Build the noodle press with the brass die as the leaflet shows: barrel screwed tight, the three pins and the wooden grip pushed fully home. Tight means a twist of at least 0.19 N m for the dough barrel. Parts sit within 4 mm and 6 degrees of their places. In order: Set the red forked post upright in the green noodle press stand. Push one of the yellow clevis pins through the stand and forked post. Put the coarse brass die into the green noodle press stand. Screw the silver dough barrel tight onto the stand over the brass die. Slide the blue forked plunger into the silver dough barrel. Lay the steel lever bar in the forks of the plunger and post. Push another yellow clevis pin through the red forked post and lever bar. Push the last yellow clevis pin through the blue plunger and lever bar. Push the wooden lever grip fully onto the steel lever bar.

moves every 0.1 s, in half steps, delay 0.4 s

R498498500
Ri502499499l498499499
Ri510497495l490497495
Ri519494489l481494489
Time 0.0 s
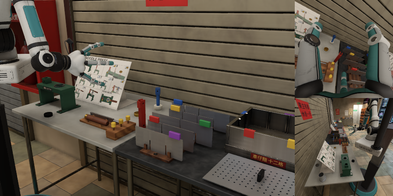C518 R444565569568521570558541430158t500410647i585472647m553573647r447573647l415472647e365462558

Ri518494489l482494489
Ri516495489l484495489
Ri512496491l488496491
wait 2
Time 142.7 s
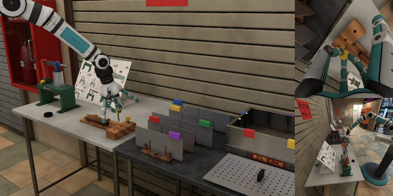C518 R458620579522597512431507572016t500485646i597469641m510514646r490514646l403468641e372495533

R402476541456430485500
R407470548459428479500
R412464556461428477500
R416460567464428474500
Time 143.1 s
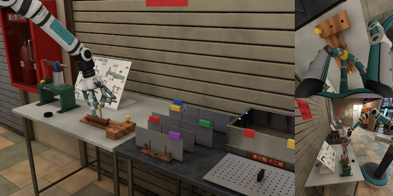C518 R433618587527596491408528526016t500485646i590471644m510514646r490514646l406470644e358487544

R417458574468430472500
R416460577474432471500
R418460582480436472500
R418462582484440473500
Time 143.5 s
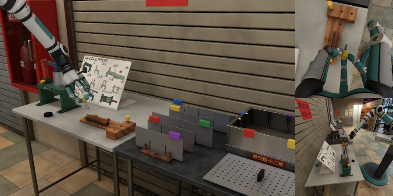C518 R414611599550585483416541464016t500485646i590471645m510514646r490514646l406470644e342482552

R418462582486444473500
R414466577490448474500
R411468575492450476500
R409470574494452477500
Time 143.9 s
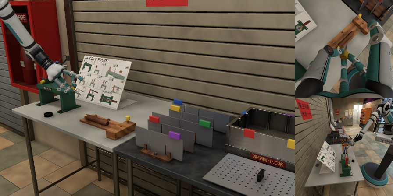C518 R396602618571570500457545422016t500485646i590471645m510514646r490514646l406470644e327479557

R409472574496454477500
R407478572497454479500
R405480570499456480500
R404482565501458480500
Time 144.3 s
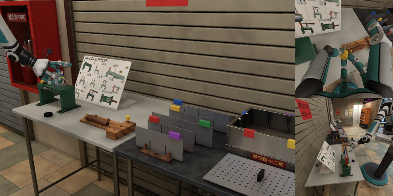C518 R377594637579556525500542409016t500485646i590471645m510514646r490514646l406470644e315478559

R402484565503458480500
R401486563503458480500
R401488561503460480500
R409492560505464483500
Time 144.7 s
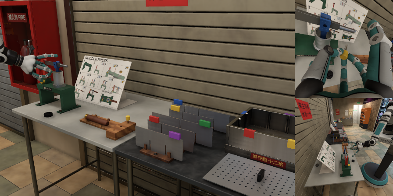C518 R356589654574544551537536415016t500485646i590471645m510514646r490514646l406470644e306480561

R428494557504468487500
R469496543503480492500
R503498529
R514498514
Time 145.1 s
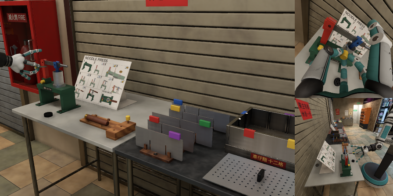C518 R333586669561532573566530431016t500485646i590471645m510514646r490514646l406470644e299484564

hold
R503498496500498500500
hold
R502498498
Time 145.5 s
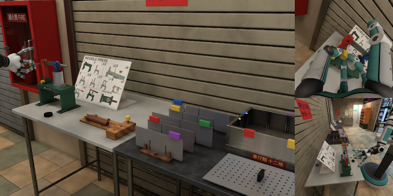C518 R327586679553528580575527440016t500485646i590471645m510514646r490514646l406470644e299487566

hold
hold
hold
hold
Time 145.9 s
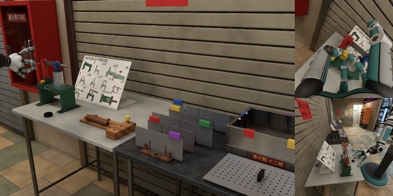C518 R327586679552528580576527441016t500485646i590471645m510514646r490514646l406470644e299487566

hold
R503498496
hold
R502498498t500522485i499500501m487481485
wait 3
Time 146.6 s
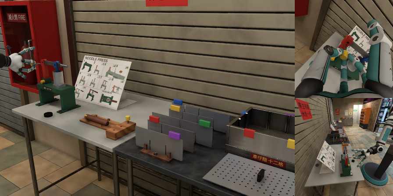C518 R327586679552528580576527441016t500485646i590471645m510514646r490514646l406470644e299487566

R504498501502502498500
R505498505505504497500
R505500507505504497500
R505500507505504497500
R505498505
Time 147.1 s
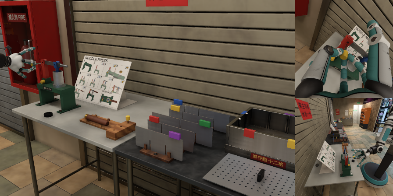C518 R328585679553527580576527441016t500485646i589471645m510513646r490514646l406470644e299487567

R505498505
R507498505
R509498506
R507498505
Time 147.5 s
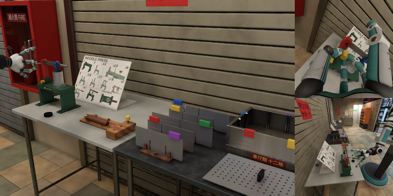C518 R329586681556524580575527439016t500485646i589471645m510513646r490514646l406470644e299490568

R507498505
R507496507
R507496507
R507498505
